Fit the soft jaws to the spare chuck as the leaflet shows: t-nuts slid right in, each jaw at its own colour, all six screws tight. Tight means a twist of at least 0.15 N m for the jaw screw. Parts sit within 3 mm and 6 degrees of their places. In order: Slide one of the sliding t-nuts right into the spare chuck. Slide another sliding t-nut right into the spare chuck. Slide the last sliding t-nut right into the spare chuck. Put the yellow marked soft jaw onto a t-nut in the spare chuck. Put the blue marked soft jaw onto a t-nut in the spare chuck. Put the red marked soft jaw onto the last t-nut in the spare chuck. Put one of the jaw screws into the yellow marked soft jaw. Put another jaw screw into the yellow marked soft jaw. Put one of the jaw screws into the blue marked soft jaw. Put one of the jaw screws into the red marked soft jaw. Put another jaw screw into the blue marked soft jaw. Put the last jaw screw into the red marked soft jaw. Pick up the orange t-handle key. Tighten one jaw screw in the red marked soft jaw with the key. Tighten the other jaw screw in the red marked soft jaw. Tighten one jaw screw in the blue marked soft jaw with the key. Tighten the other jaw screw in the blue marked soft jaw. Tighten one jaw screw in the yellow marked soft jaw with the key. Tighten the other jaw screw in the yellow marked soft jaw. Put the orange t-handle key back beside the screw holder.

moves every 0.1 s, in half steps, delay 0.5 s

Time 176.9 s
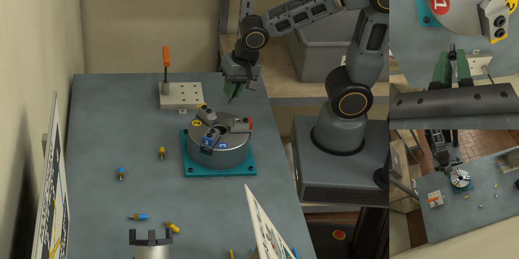C538 R535755609481598500415483451012e623673615

R499504456501448485500
R500518473501466491500
R500516487499484496500
hold
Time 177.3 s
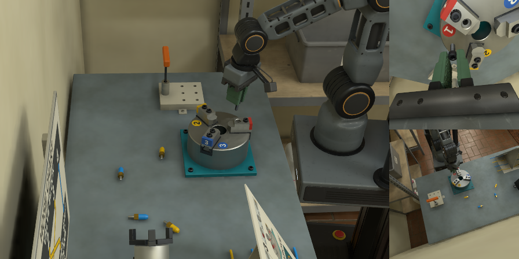C538 R536751595493600500450496414012e617673615

R499500503500500500500
hold
R500500500
hold
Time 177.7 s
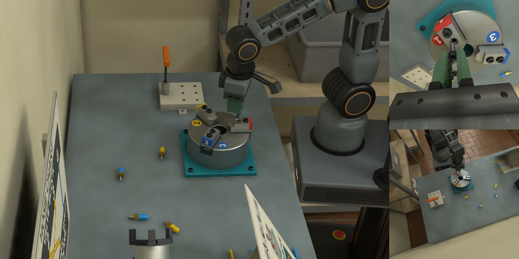C538 R536753589501600500475500403012e612673614

R500504500498500501500
R500508500
R500510500498500501500
R500512500
R500510500
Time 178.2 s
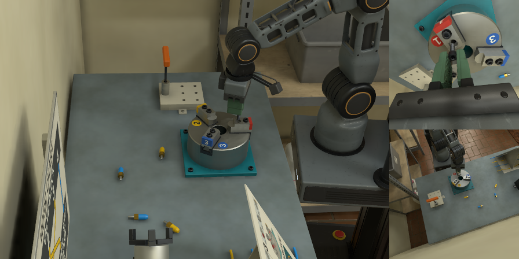C538 R536753589501600500475500403012e611673614

R500510500
R500510500
R500510500
R500510500
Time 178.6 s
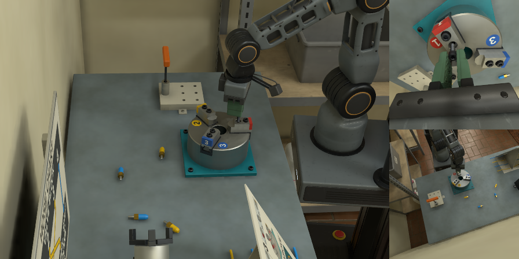C538 R536755589500600499475499403012e611673613

R500510500
R500510500
R500510500
R500510500
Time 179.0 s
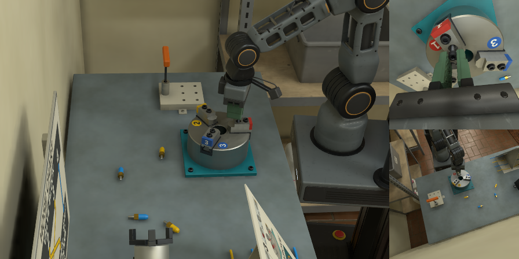C538 R536757589500600499475499403012e610673613

R500510500
hold
hold
R500500500
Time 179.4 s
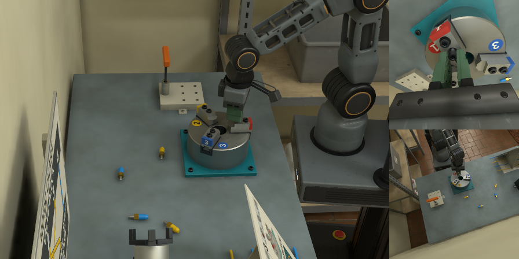C538 R536759589500600499475499403012e609673613

hold
hold
hold
hold
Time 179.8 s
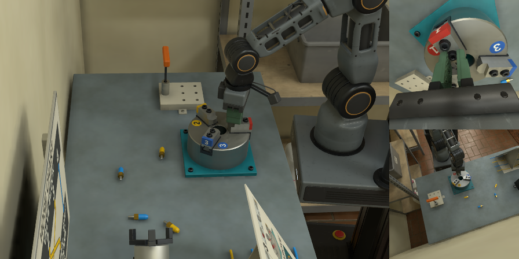C538 R536760589500600499475499403012e609673613

hold
R500500500500500500510
R500500500500500500504
R500500500500500500508
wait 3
R501494502
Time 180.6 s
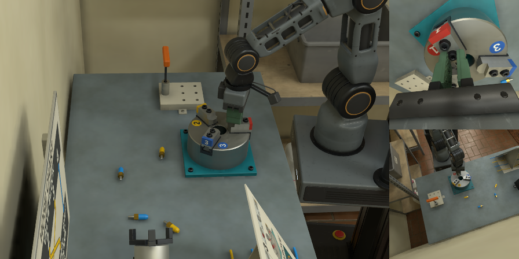C538 R536760589500600499475499403012e609673613

R501484502
R487472512500510506520
R467464534497528518500
R444466562494542527500
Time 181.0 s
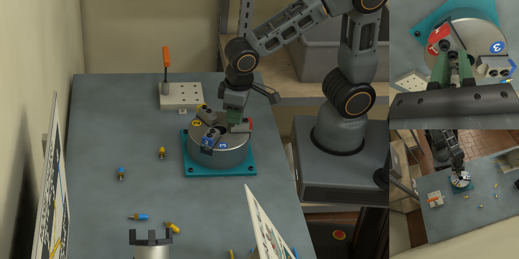C538 R536760589500600499475499403020e609673613

R426470583492548534500
R420476591493548532500
R423480588493546525500
R436484575493542517500
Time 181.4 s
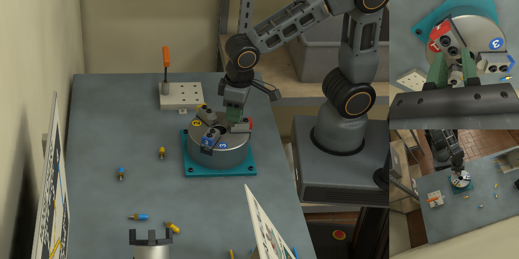C538 R534756590497600499470498405033e612673614

R450488560495534510500
R456488554496530506500
R453488557494532502500
R443486571492540496500
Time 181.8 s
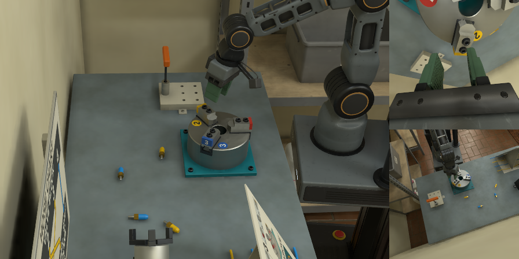C538 R519750607475597498442483420040e611673614

R433484586489548485500
R429482592487552473500
R432484589488548464500
R449496571491540465500
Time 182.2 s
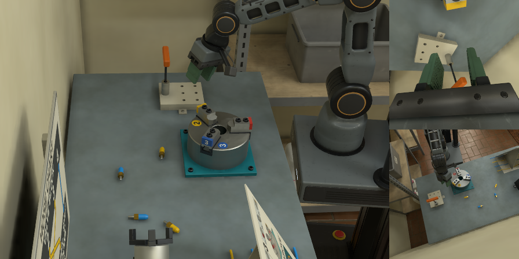C538 R509747620469595501425476438040e603673616

R467514548495532472500
R483520524497520484500
R494512508500508494500
hold
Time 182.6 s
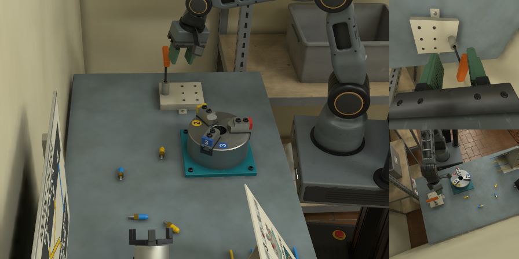C538 R496744636480598502408482465040e588677620

hold
hold
R499522498500502500500
R499542498
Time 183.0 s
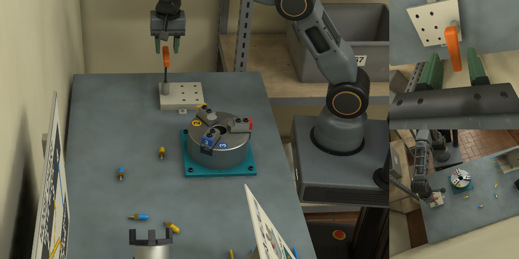C538 R488746647501600499401500489040e570688626

R498550501
R500540500
R500522500
R500506500
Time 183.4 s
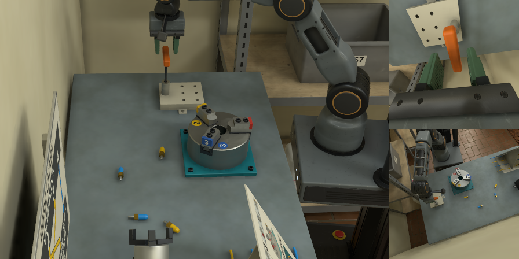C538 R488746647501600500401501490040e570688626

hold
R500500500500500500460
hold
hold
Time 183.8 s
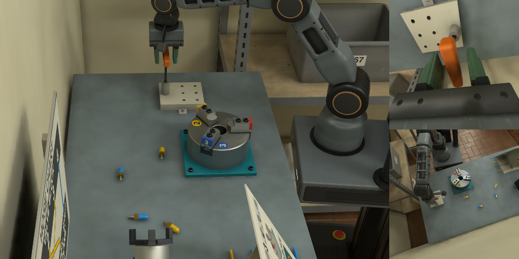C538 R488756647501600500400501490040e568689626

hold
hold
hold
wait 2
R500494500
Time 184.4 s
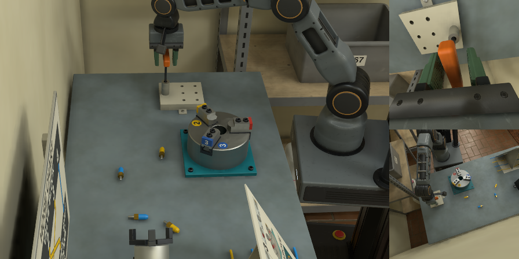C538 R488756647501600500400501490039e568689626

R500472500
R500446500
R500436500
R500446500
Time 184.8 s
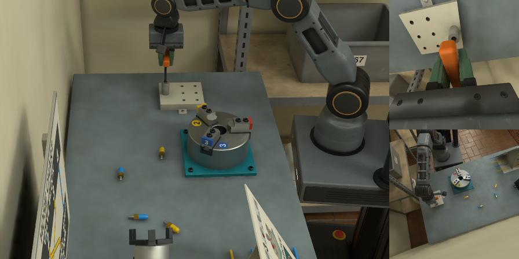C538 R488756647501600500400501490017e568689626

R500468500
hold
hold
hold
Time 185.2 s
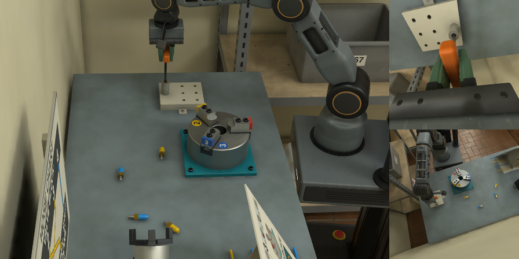C538 R488748647501600500400501490017e570688626

R505480496499488503500
R512460490499474503500
R519452479500468500500
R526458469500468500500
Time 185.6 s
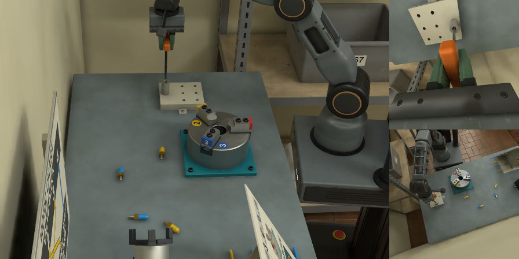C538 R488743647501600500400501490017e570688626

R533466460500468500500
R543472451500468500500
R549480442499468498500
R555486436499468498500
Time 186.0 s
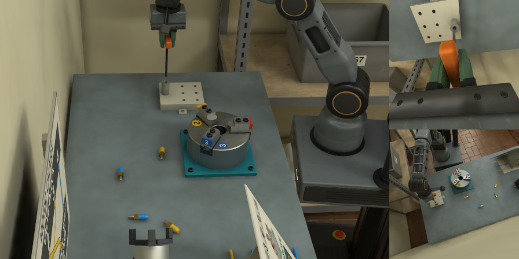C538 R490737646500600499402499479017e573686625

R560492431500468500500
R564496425500468500500
R567498422500468500500
R565498422499468498500
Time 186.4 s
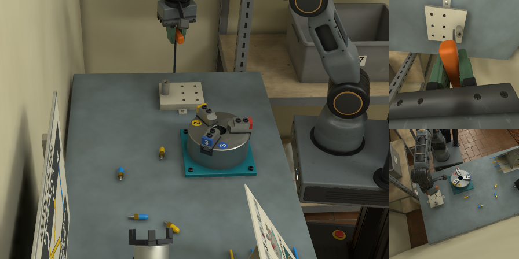C538 R496731638500600499409499459017e579681622

R565500422499468498500
R564502423499468498500
R563502427498470501500
R558502433498468501500
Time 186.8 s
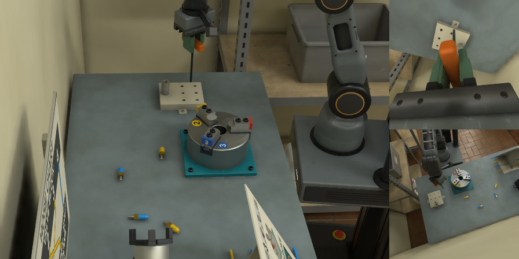C538 R508729623500600500421500438017e593676616

R552502439499468498500
R546504446499468498500
R537504457499468498500
R529502466500468500500
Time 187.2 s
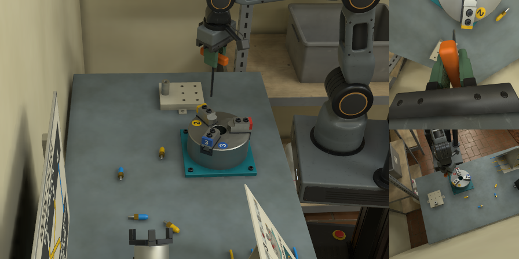C538 R522730607500600500438500422017e607673614

R519502475500468500500
R512500484497470499500
R506500494497482499500
hold
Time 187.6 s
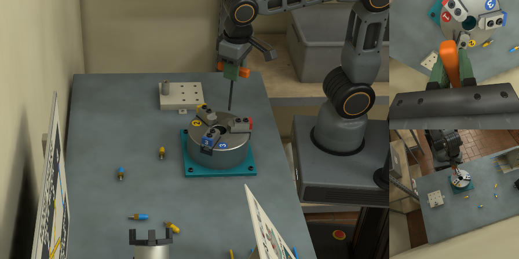C538 R534730594500600500458500409017e616673615

hold
hold
R498506501
R497512499500508500500
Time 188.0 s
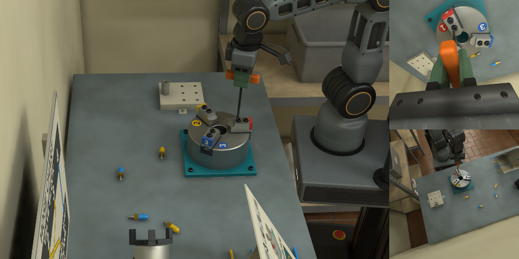C538 R539731588500600500480500402017e618673616

R497510499500550500500
R499504498500594500500
R500500500500616500500
R500500500500620500500
R500500500500620500500
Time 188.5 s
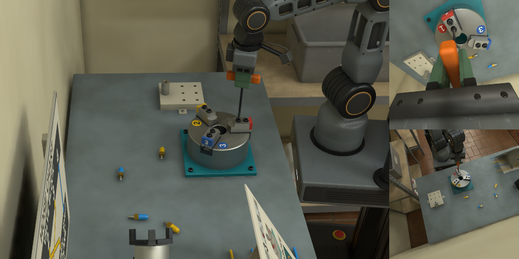C538 R539732588501600499482499402017e618673616

R500500500500622500500
R498500501499620498500
R497500499499622498500
R497500499500622500500
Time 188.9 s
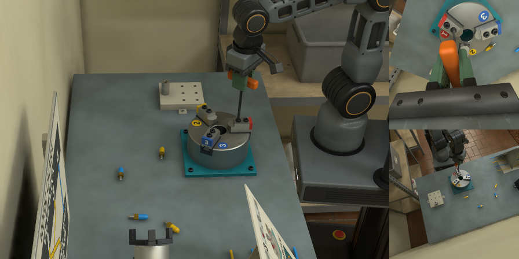C538 R539733588500600499432500426017e618673616

R500500500500620500500
R500500500498622501500
R498500501498622501500
R498500501500622500500
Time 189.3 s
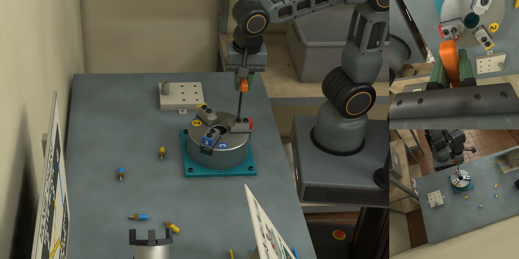C538 R538733588500600500400500506017e618673616

R498500501500622500500
R500500500500622500500
R501500502501620502500
R501500502501620502500
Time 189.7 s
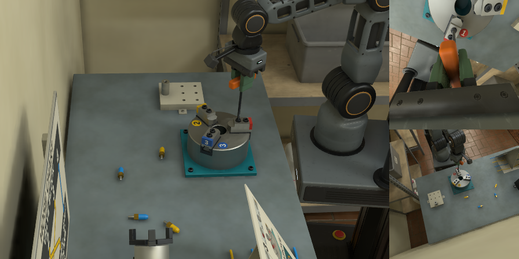C538 R538733588501600500451501587017e618673616

R500498500498620501500
R500500500500622500500
R500500500500622500500
R500498500501622502500
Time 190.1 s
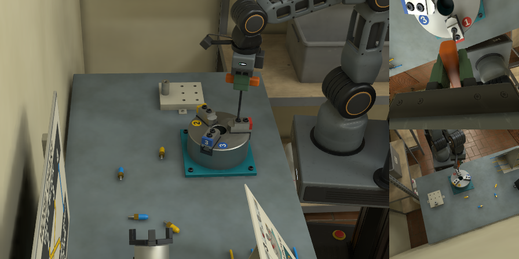C538 R538733588501600500526500597017e617673616

R500498500499622503500
R502498499500622500500
R500496500500610500500
R500494500500558500500
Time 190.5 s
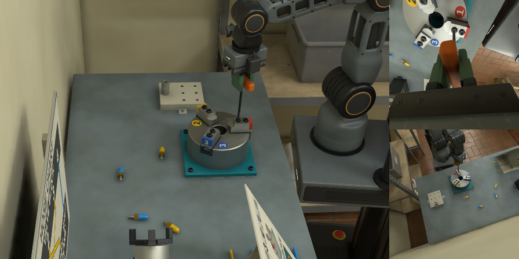C538 R538733588501600500591499541017e618673616

R500490500498496501500
R500492500499438503500
R500496500501400502500
R500500500502384499500
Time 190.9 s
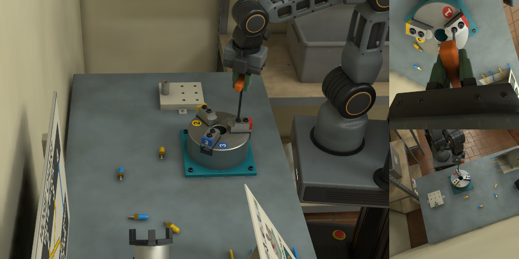C538 R539733588501600500584499446017e618673616

R498500501502382499500
R498500501500380500500
R500500500500380500500
R500500500500382500500
